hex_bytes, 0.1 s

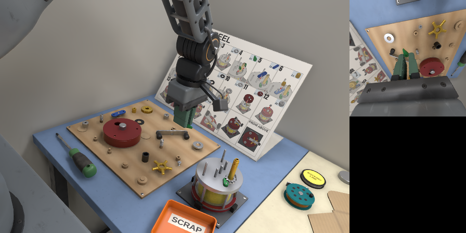R 76 355 571, 0 100 0, -67 0 -74, 9. Base. Camera 455, 8 52 85, 99 -15 0

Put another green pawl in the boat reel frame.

89B8027B48017FE8E2EE4800800800
